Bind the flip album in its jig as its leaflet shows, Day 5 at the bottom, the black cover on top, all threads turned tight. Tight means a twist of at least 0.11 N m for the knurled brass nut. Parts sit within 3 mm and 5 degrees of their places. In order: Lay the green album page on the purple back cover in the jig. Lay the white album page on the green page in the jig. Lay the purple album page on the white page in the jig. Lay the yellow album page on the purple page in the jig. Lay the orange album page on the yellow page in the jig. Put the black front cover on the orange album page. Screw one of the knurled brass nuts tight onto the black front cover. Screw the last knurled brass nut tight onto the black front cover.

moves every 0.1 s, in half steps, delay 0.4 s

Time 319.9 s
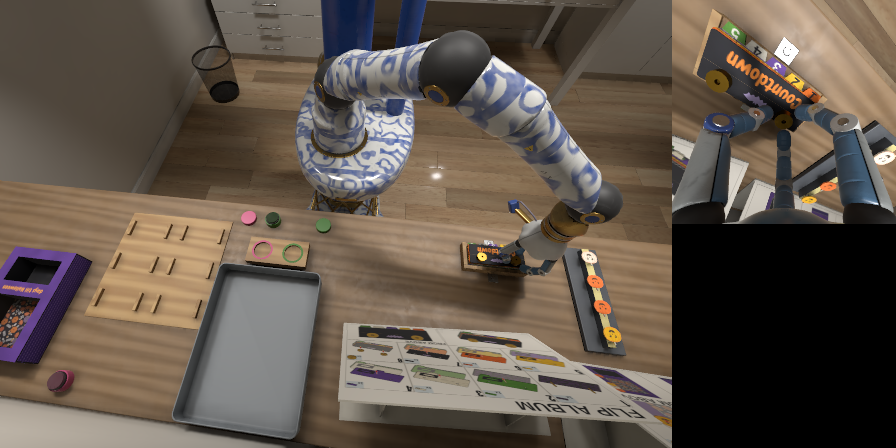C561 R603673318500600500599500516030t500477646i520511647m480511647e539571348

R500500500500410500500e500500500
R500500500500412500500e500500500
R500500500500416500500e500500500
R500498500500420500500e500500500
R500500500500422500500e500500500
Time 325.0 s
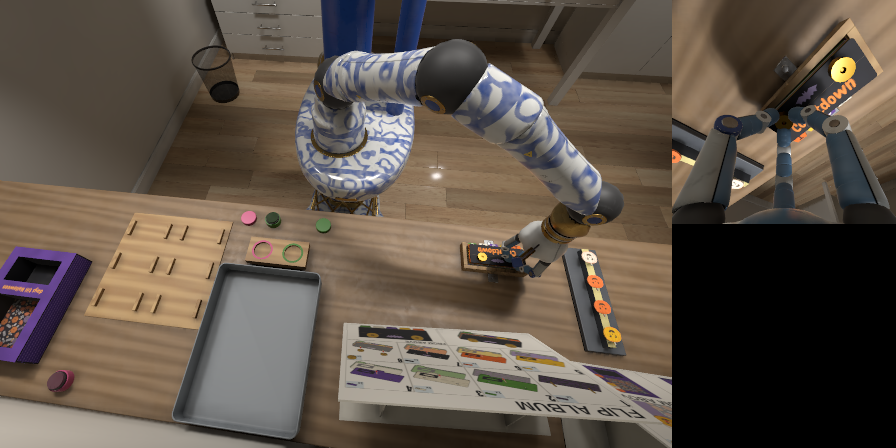C561 R604673318500600500492500600015t500485646i513507646m486508647e537572346

R500500500500566500500
R500500500500550500500e500502498
R502498500498528500500
hold
R500500500500502500500i478496488m518485488
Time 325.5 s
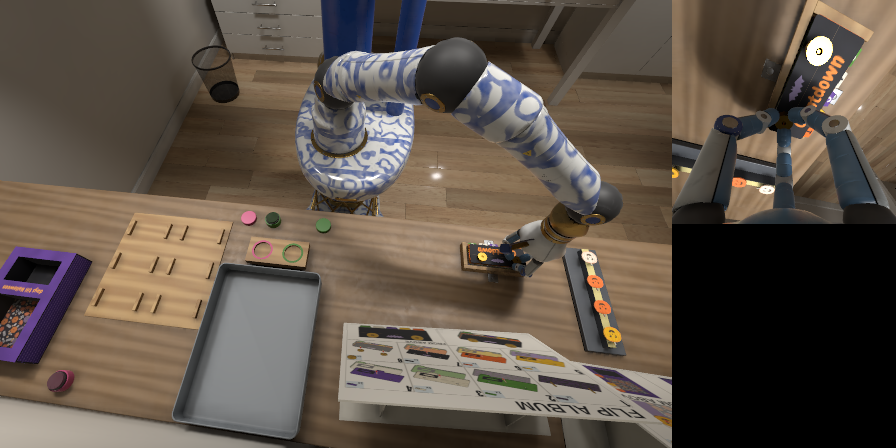C561 R603673318500600500538500592015t500485646i513506646m486508647e537572346

R500500500
hold
R500498500500502500500
R500498500500514500500i477497488
R500500500500536500500e500500498
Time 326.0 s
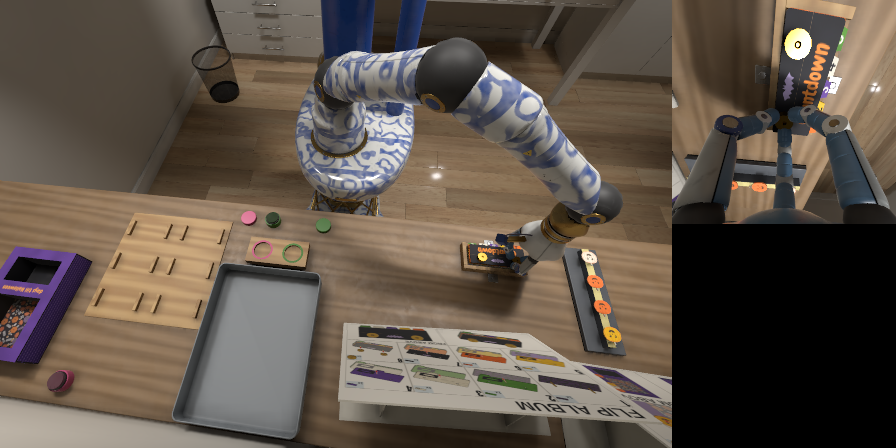C561 R603673318500600500549500587015t500485646i514506646m486509647e537572346

R502500500500556500500
R502500500500566500500e500500500
R502498500498566500500
R500500500500552500500i477498489m518484488e498500500
R500498500500530500500
R500500498500512500500
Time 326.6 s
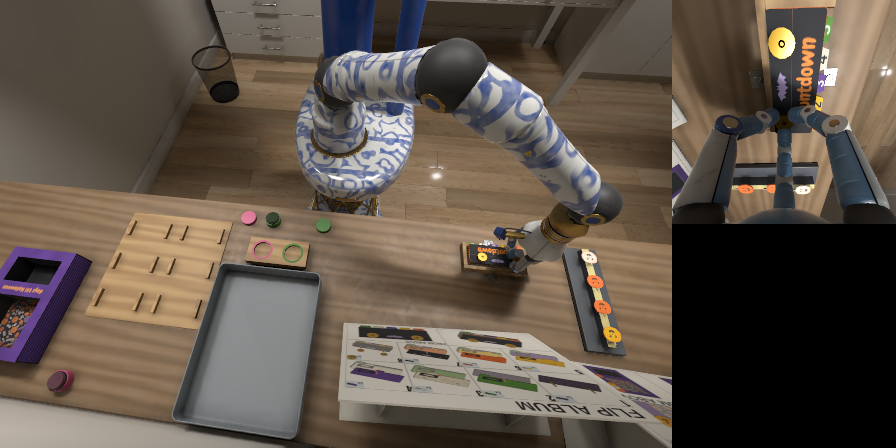C561 R603673318500600500568500574015t500485646i514506646m486509647e538572346

Ri476500488m517482487
hold
hold
R500500500500504500500
R500500500500516500500
